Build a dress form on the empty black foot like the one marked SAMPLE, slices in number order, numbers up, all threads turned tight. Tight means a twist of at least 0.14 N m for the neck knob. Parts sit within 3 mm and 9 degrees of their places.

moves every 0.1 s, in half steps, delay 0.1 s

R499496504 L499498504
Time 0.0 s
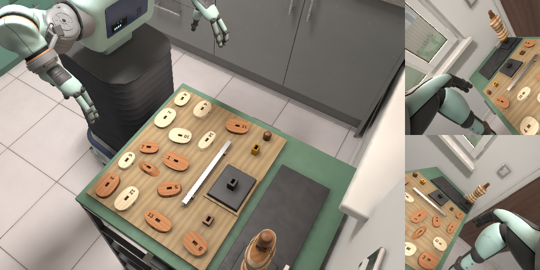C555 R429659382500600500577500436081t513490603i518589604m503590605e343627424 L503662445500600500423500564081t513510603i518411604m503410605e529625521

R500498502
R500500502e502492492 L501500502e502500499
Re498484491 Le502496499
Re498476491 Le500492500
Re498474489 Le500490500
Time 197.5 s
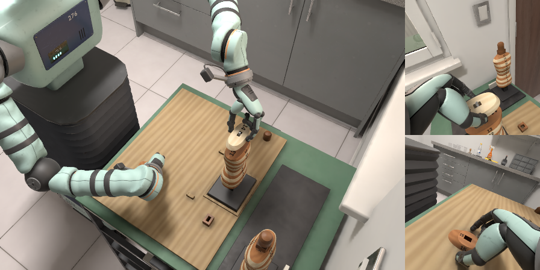C555 R458740388463589526557500582031t512509604i513569605m506537562e392711367 L522674371475589462418501557022t512485605i512440605m506462553e504638476

L498538501
Rt500500501 L498526501
L498514501
L498504501
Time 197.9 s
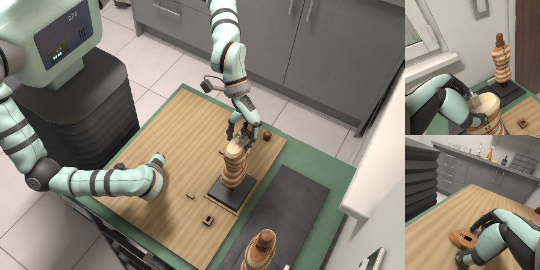C555 R458740388463589526557500582031t513510604i513569605m506537562e392711367 L522682371475589462418501557022t512485605i512440605m506462553e504643476

hold
hold
Rt500501500i500497500 Lt500494499i501506499
Rt500503500i500495500 Lt500498500i500502500
Lt500501500i500499500
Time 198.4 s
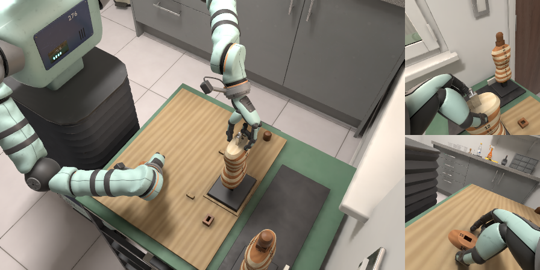C555 R458740388463589526557500582030t513510605i513568605m506537562e392711367 L522682371475589462418501557022t512486605i512440605m506462553e504643476

Ri500495500 Lt500501500i500499500
Rt500503500i500495500 Lt500502500i500498500
Rt500504500i500495500 Lt500503500i500498500
Ri500495500 Lt500506500i500493500m500500501
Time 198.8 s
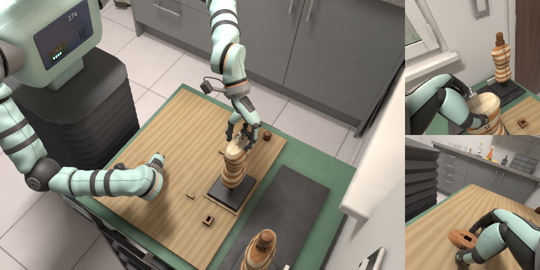C555 R458740388463589526557500582026t513510605i513562606m506537562e392711366 L522682371475589462418501557025t512487605i512438605m506462553e504643476

Rt500505500i500494500 Lt500506500i500491500m500501505
Ri500494500 Lt500503500m500501506
Rt500506500i500494500 Li501496500m500501506
Ri500494500 Li501499500m500500505
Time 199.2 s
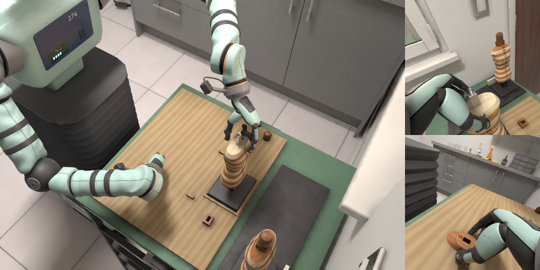C555 R458740387463589526557500582022t513511605i513555606m506537562e392711366 L522682371475589462418501557033t512493605i512430605m506463558e504643476

Rt500507499i501494500
Rt500503499i500498499
Rt500509498i501492497m500500499
Rt501515497i502487495m500500497
Rt501520496i503483494
R500496502m500500497 L499496504
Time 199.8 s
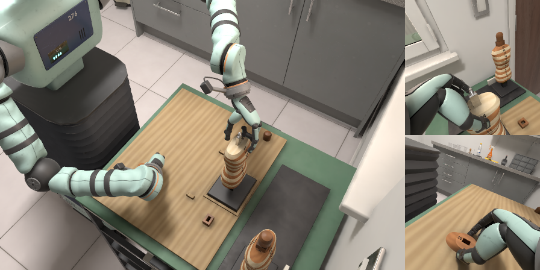C555 R458740388463589526557500582019t513513604i513552605m506537561e392711367 L522682371475589462418501557034t512492605i513429605m506463562e504643476

R500488502m500500497 L504494511
R502476500500502500500t501516497i502486495 L510492521500502500500
R510462494500510500500t501510499i501491497m500500497 L518488539e508490527
R517450488500520500500t501508499i500492498 L526490555502504499500
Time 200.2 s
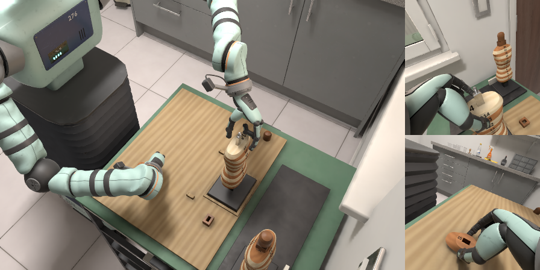C555 R459738388463589526558500582018t513514604i514552605m506537558e392711365 L523682373475589462418501557033t512492605i513429605m506463562e505643478

R527444482500528500500m500500497 L533508563506508493500
R534444477500532500500t501509499e515488489 L534532565509514490500
R537444474500536500500 L537550562511518488500
R536442476500536500500t501510499m500501499 L540564559513520487500
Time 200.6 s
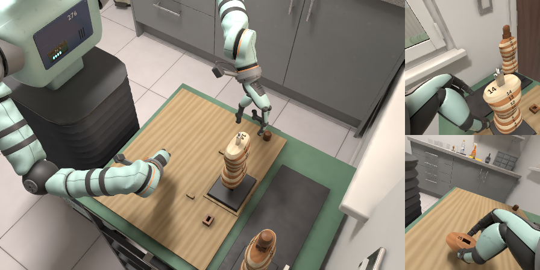C555 R465727384469589533573500569018t513514604i513552606m506537555e394707362 L530684387477592467422502562033t512492605i513429605m506463562e507643489

R536442476500536500500t500509499 L540570559514520485500
R536444476500536498500 L538572558514520485500
R535444475500536498500t501510499i502491497 L538570558514520485500
R535444475500536500500t501511498i502489496m500500499e520482494 L539570561514520485500
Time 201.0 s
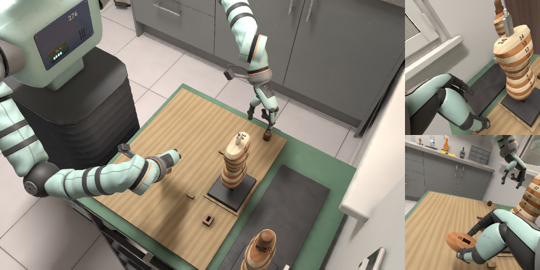C555 R474715378479589540589500546019t513514605i513552606m506538554e397703359 L540700400483596480433503574033t512492605i513429605m506463562e508651496

R536444476500536500500t501510499i502491497e523482497 L538572558514520485500
R536442478500536498500t501512498i501489496 L538572556514520485500
R535442475500538498500t501513498i502488496 L534568555512520484500
R535444475500538500500t501512498i501489496 L531560550511518486500
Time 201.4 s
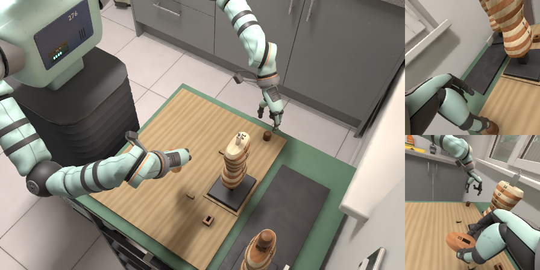C555 R483702373491589545598500519019t513514605i513552605m506538553e401699357 L549717413492599492445502584033t512492605i513429605m506463562e507659501

R534444477498536500500t501513498i502488496 L522544538509514490500
R536444478498536500500t501515497i502487495 L513526524506508493500
R536442476500536498500t501517497i502485495e531468499 L506510512
R535442475500536498500t502518497i503484494e533468501 L499502504502502499500
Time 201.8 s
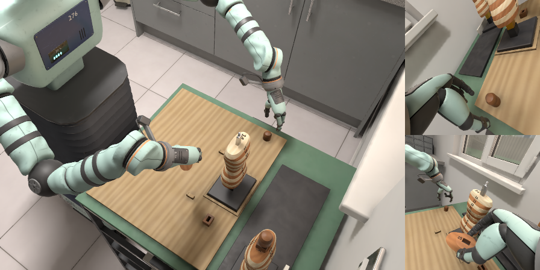C555 R492690367504589545600501491018t513514605i513552605m506538553e406692354 L555728422499600499455501589033t512492605i513429605m506463562e506665502

R534444477498536500500
R536444480498536500500i503483494
R536444480500536498500
R537446482500534500500
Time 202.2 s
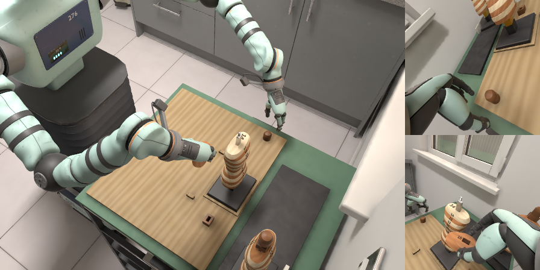C555 R501678362516589543593501464018t513514605i514552605m506538553e413683353 L556729422500600500456500590033t512492605i513429605m506463562e506665502

R539452491498526500500
R537460498498516500500
R530472505498508500500
R519484508
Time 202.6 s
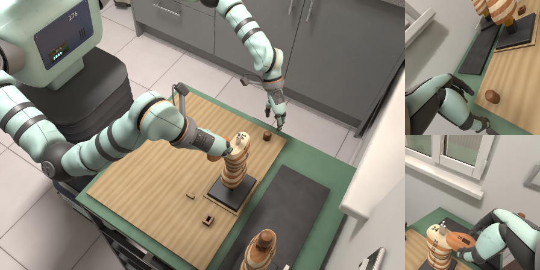C555 R511668359524589539584501446018t514514605i513552605m506538553e420673355 L556729422500600500456500590033t512492605i513429605m506463562e506665502

R507492506t500515497i502486495
Rt500510499i501490497
Rt500508499i501492498
hold
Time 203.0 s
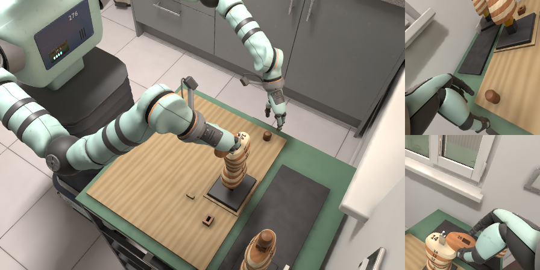C555 R514666360524589538584500445018t513514605i513552606m506538553e423671356 L556729422500600500456500590033t512492605i513429605m506463562e506665502

hold
Rm500500501
hold
R496496499
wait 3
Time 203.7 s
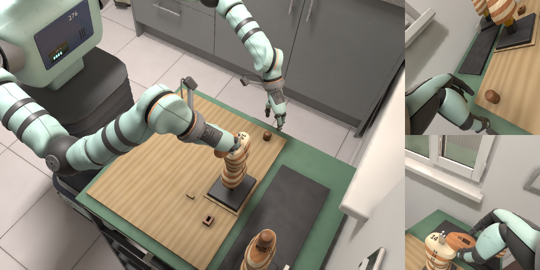C555 R514666359525589538584500445019t513514605i513552606m506538553e423671356 L556729422499600500456500590033t512492605i513429605m506463562e506665502

Li500499500m500500501
Lt500504500i501494500m499499510
Lt500511500i504488500m498489528
Lt500516499i505487500m499463540
Lt501515498i505487498m500451533
Li504492499m501461517
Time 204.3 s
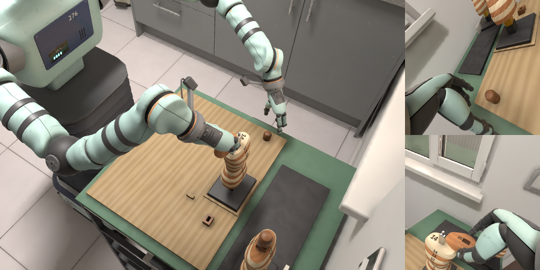C555 R514666359525589538584500445019t513514605i513552606m506538553e423671356 L556729422500600500456500590061t512504605i517416606m504446597e506665502

Lm502478502
Lt500502500m501489500
hold
Lm500496500
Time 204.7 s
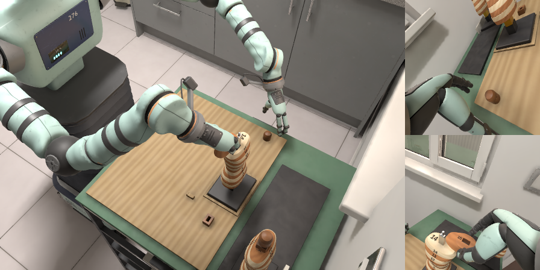C555 R514666359524589538584500445019t513514605i513552606m506538553e423671356 L556729422499600500456500590081t513511603i520411604m505412605e506665502

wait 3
Lt500497501i500502501m500501500
R501496506 Lt500489501i500510501m500506500
R507496514500502498500 Lt500484501i500515501m500512500
R515496522 Lm500512500
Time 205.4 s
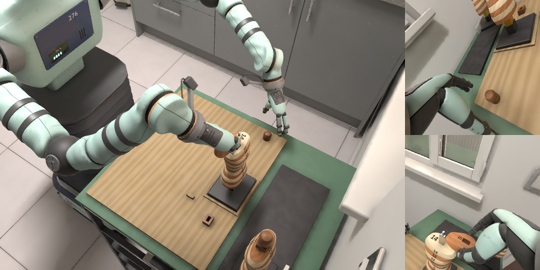C555 R514666360524589538584500445019t513514605i513552606m506538553e423671357 L556729422500600500456500590081t513508604i520413605m505412605e506665502

R524496530 Lt500489500i500511500m500512500
R525498535 Lt500489500i500511500m500512500
R521500532 Lt500494500i500505500m500512500
R513504522 Lt500495500i500505500m500505500
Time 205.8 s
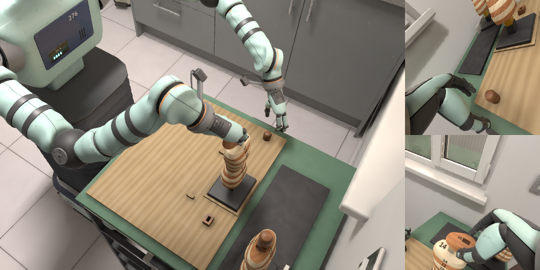C555 R519666366525589538583500444019t513514605i513552606m506538553e426669360 L556729422500600500456500590051t513492605i520430605m505427605e506665502

R505510514499502498500 Lt500497500i500503500m500505500
R501516506 Lt500496500m500501500
R498520501 Lt500499500m500502500
R498524501 Lt500497500i500502500m500502500
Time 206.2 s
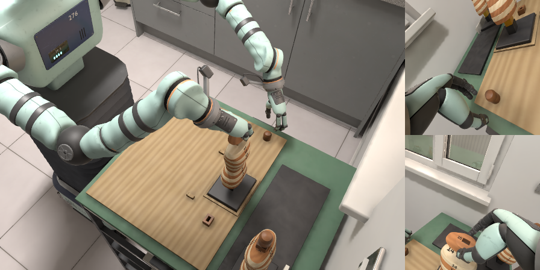C555 R522669370526589537583499444019t513514605i513552606m506538553e427670363 L556729422499600500456500590040t513487605i520435605m505434605e506665502

R496528501 Lt500501500i501500500m500501500
R496528499
R496526499t499508499i502491497 Lt500501500i500499500
R496520499
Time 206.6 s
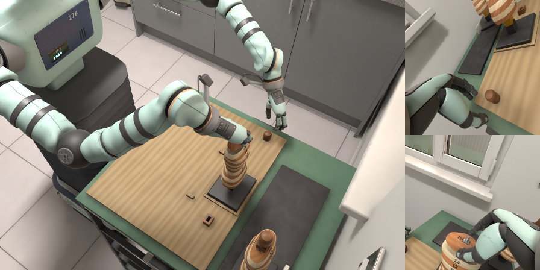C555 R522676370526589537583499444019t513514605i513552606m506538553e426674363 L556729422499600500456500590038t513486605i520436605m505435605e506665502

R496510499
hold
hold
hold
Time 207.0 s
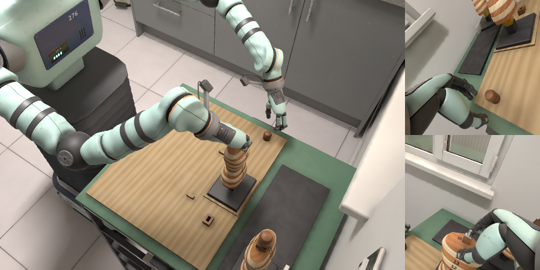C555 R522679370526589537583499444019t512513605i514552606m506538554e425676363 L556729422499600500456500590038t513486605i520435605m505435605e506665502

hold
hold
Rt501509499 L496494499
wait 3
R498498501t501505500i500496499
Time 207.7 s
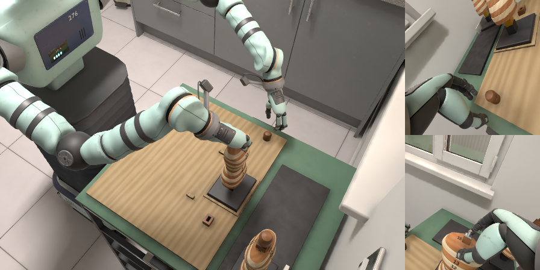C555 R522679370526589537583499444019t512513605i514552606m506538554e425676363 L556729422499600500456500590038t513486605i520435605m505435605e506665502

Rt499500500i500499500
R496498499t500499500i500501500
Rt500498500i500502500
Rt500498500i500502500
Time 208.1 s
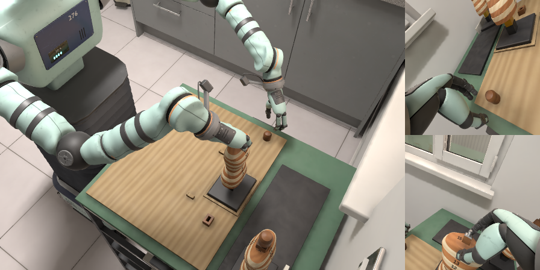C555 R522679370526589537583499444021t512512605i514554606m506538554e425676363 L556729422500600500456500590038t513486605i520435605m505435605e506665502

Rt500497500i500503500
Rt500493500i500512500m500499503 L496496499
Ri500514500m500500505
Rt500498499
Rt500502499i499505499m499500505
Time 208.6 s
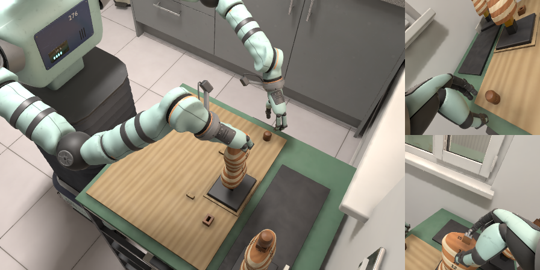C555 R522679369526589537583499444031t512506605i513563606m506537556e425677363 L556729422499600500456500590038t513486605i520435605m505435605e506665502

Rt500504500m499499504
Rt500504500
Rm500500502
hold
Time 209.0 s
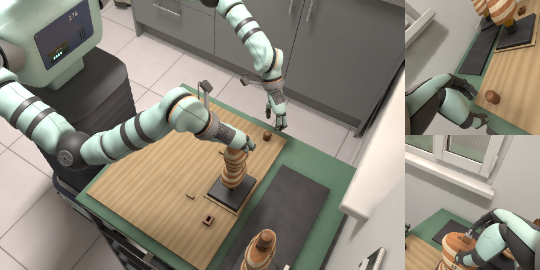C555 R522679369526589537583499444030t512509605i512568605m505536561e425676363 L555729422499600500456500590038t513486605i520435605m505435605e506665502

R493496496
R488492489
R477488476
R464488463
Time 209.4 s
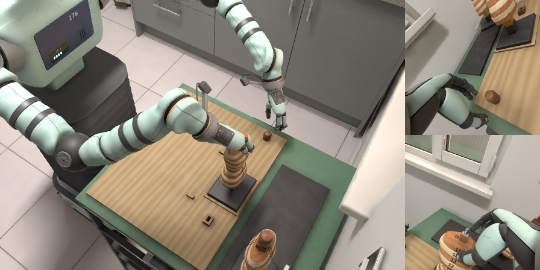C555 R521679368526589537583499444030t512510604i512568605m505537562e424677362 L556729422499600500456500590038t513486605i520435605m505435605e506665502

R457504457
R457530457502498500500
R460556460
R463578465
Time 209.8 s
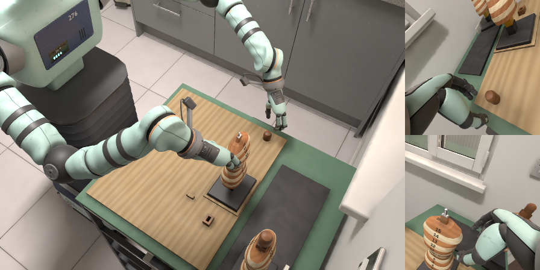C555 R512683358526589538583499444030t512510604i512568605m505537562e418681357 L555729422499600500456500590038t513486605i520435605m505435605e506665502

R465590467
R467592468
R467592468
R467592468
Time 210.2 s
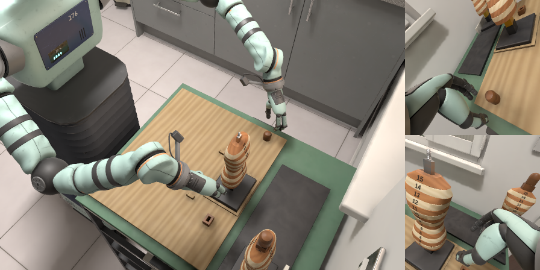C555 R505704351526589538583499444030t512510604i512568605m505537562e407693355 L555729422499600500456500590038t513486605i520435605m505435605e506665502

R466588469
R468584470500500502500
R475568476
R481546485
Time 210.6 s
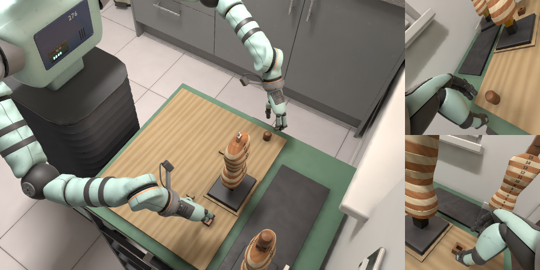C555 R498723344525589538583500445030t512510604i512568605m505537562e397700356 L555729422500600500456500590038t513486605i520435605m505435605e506665502

R488526491
hold
hold
hold
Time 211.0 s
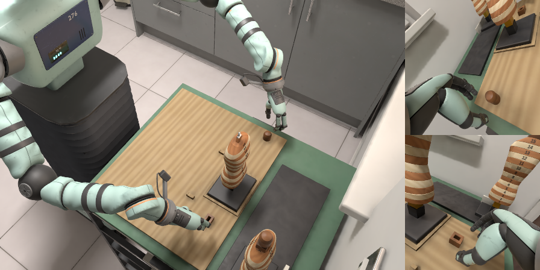C555 R496729342525589538583500444030t512510604i512568605m505537562e395703356 L555729422500600500456500590038t513486605i520435605m505435605e506665502

hold
hold
R500496502
hold
hold
R498496501
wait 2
R505504503
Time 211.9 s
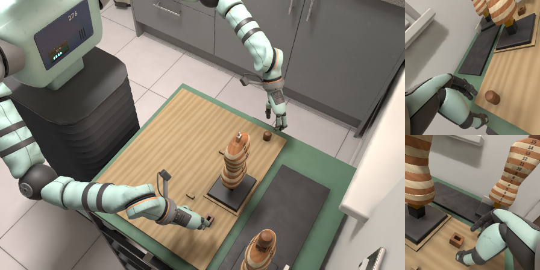C555 R497729342525589538583500444030t512510604i512568605m505537562e395702356 L555729422500600500456500590038t513486605i520435605m505435605e506665502

R513514507
R522522511
R526530512
R519530508
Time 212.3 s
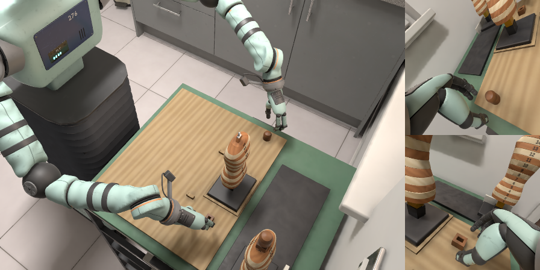C555 R500732344525589538583500445030t512510604i512568605m505537562e398702358 L555729422500600500456500590038t513486605i520435605m505435605e506665502

R509526506
R501518502
R498510501
R498502501
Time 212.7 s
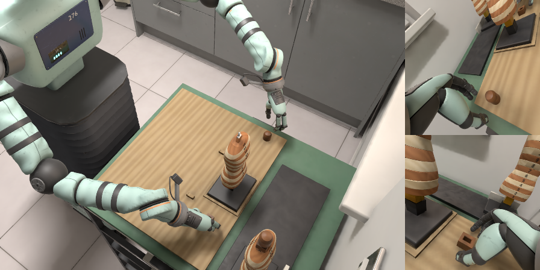C555 R503739345525589538583500445030t512510604i512568605m505537562e401702360 L555729422500600500456500590038t513486605i520435605m505435605e506665502

hold
hold
Rt500503500i500497500
Rt500505500i500495500
hold
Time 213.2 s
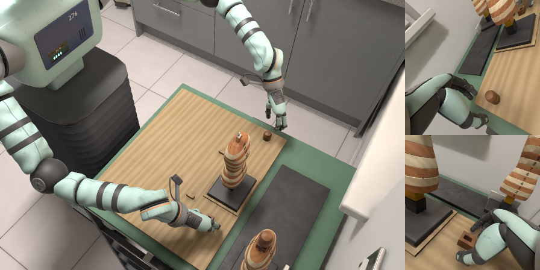C555 R503739345525589538583500445028t512511604i512567605m505537562e401702361 L555729422500600500456500590038t513486605i520435605m505435605e506665502

Rt500504500i500495500
Rt500504500i500496500
Rt500504500i500496500
Rt500504500i500496500
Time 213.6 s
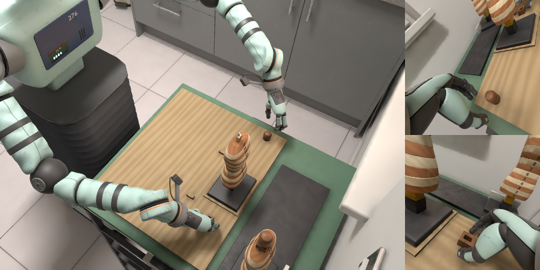C555 R503739345525589538583500445020t513516604i513561605m505537562e401702361 L555729422500600500456500590038t513486605i520435605m505435605e506665502

Rt500504500i500496500
Rt500504500i500496500
Rt500504500i500496500
Rt500504500i500496500
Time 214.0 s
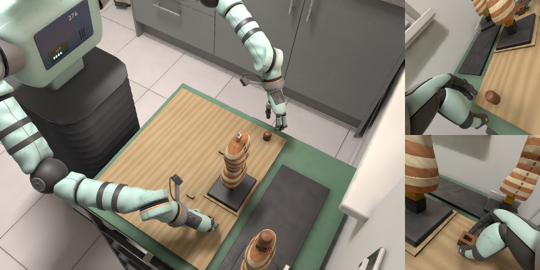C555 R503739345525589538583500445014t513521605i513557605m505537562e401702361 L555729422500600500456500590038t513486605i520435605m505435605e506665502

Rt500504500i500496500
Rt500504500i500496500
Rt500501500i500499500
Rt500506498i501494498m500500499
Rt501513496i502488496m500500497
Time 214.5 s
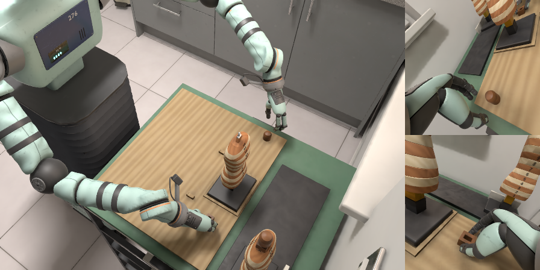C555 R503739345525589538583500445010t513523605i513555606m505537562e401702361 L555729422500600500456500590038t513486605i520435605m505435605e506665502

R498496501t502516495i503484495
R498486501i502486495m500500497
R499472504t501516495i502485495m500500497
R500448508
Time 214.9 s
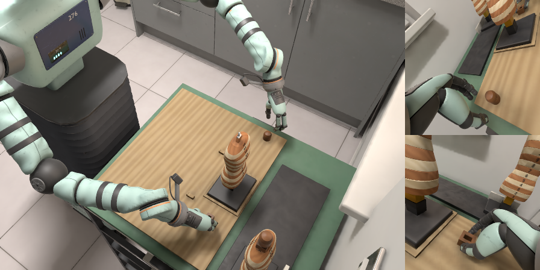C555 R503738345525589538583500444008t513525604i513553605m505537559e401702360 L555729422499600500456500590038t513486605i520435605m505435605e506665502

R503426513m500500497
R506410518t502516495
R507400522
R509398525m500500498
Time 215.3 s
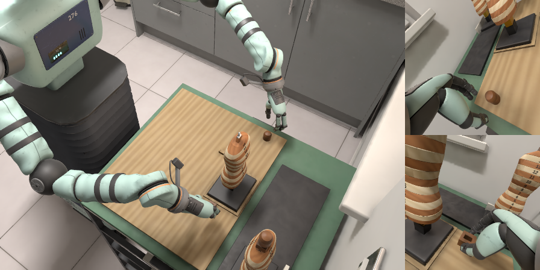C555 R504721348525589537583500444008t512525604i513553605m505537556e402700359 L555729422500600500456500590038t513486605i520435605m505435605e506665502

R509396525
R509396525
R509396525m500501498
R508396527
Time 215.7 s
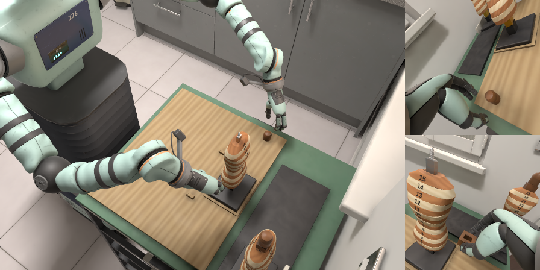C555 R507699353525589537583500444008t513525604i513553605m505537554e408693356 L555729422500600500456500590038t513486605i520435605m505435605e506665502

R509396525
R509398525
R513406524
R519420523
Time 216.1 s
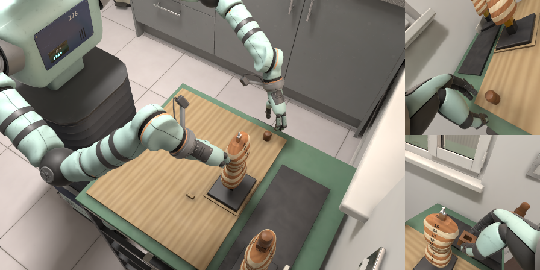C555 R509677359525589537583500444008t513525604i513553605m505538553e416681355 L555729422500600500456500590038t513486605i520435605m505435605e506665502

R524440520
R523462516
R516480510
R507490504
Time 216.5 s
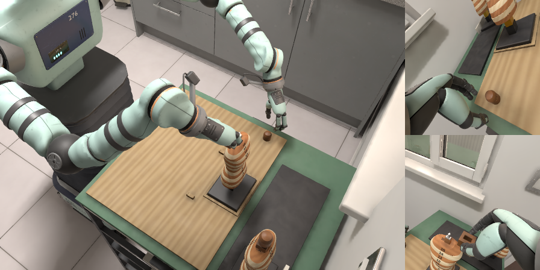C555 R515666363525589538583500445008t513525604i513553605m505538553e423671357 L556729422499600500456500590038t513486605i520435605m505435605e506665502

hold
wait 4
R496498499
hold
hold
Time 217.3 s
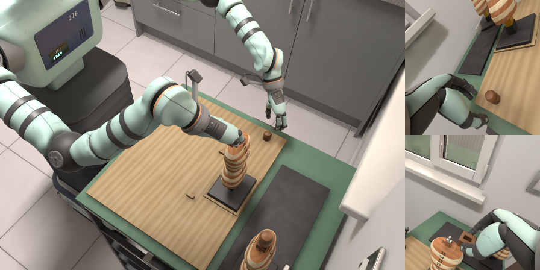C555 R516665363525589538583500444008t513525604i513553605m505538553e424670358 L555729422499600500456500590038t513486605i520435605m505435605e506665502

R501496506500500498500 L492500492
R505496514 L486506482
R509498523501500496500 L483512477500498498500
R514498528 L481518475
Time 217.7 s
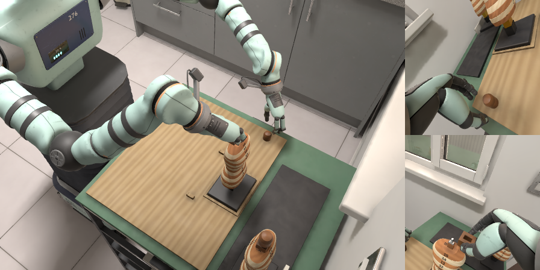C555 R517665365526589538583499444008t513525604i513553605m505538553e425670359 L554730420500600500456500590038t513486605i520435605m505435605e506666500

R513502526501502496500 L486520482
R508506520 L492522492
R504512511 L495522497
R501518504 L496520501
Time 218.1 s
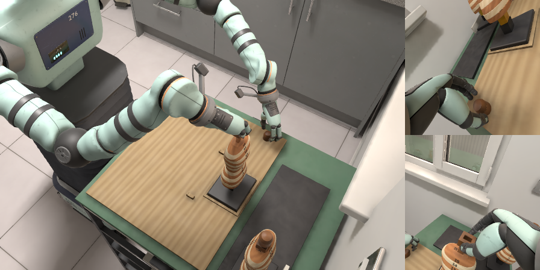C555 R520667370528588538583498444008t513525604i513553605m505538553e427671361 L552736416500600500455500589038t513486605i520435605m505435605e505669497

R498522501 L496514501
R496522501 L496508499
R496520501
R496518499
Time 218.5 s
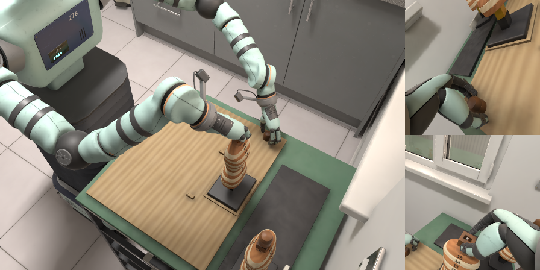C555 R521672370528588538583498444008t513525604i513553605m505538553e426674362 L552739416500600500455500589038t513486605i520435605m505435605e504671496

R498512500
R498506501 L498496501
hold
R496498499
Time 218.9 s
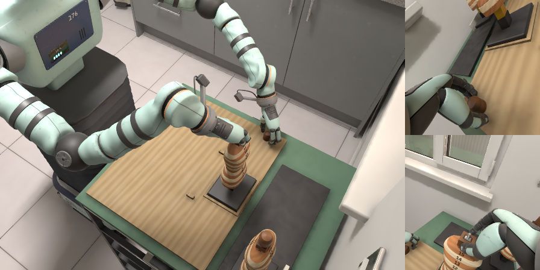C555 R521675370528588538583498444008t513525604i513553605m505538553e425676362 L552739416500600500455500589038t513486605i520435605m505435605e504671496

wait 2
Rt501512497i502489497 Lt500497500i500503500m500503500
Rt500504499i500496499 Lt500491500i500509500m500509500
Rt500499500i500501500 Lt500488500i500512500m500512500
Rt500498500i500501500 Lt500498500i500501500m500501500
